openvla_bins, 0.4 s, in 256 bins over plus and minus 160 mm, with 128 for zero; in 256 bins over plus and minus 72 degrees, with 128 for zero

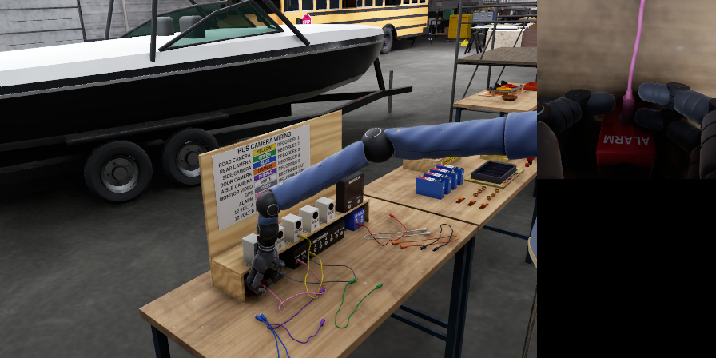R -17 409 1715, -5 90 44, -69 28 -67, 22, tips 0 -23 159, 15 22 160, -15 20 159. Base. Camera 1012, -5 -94 -35

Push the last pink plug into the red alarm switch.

130 129 126 128 128 128 42 128 128 128 128 128 128 128 128 128 128 128 128
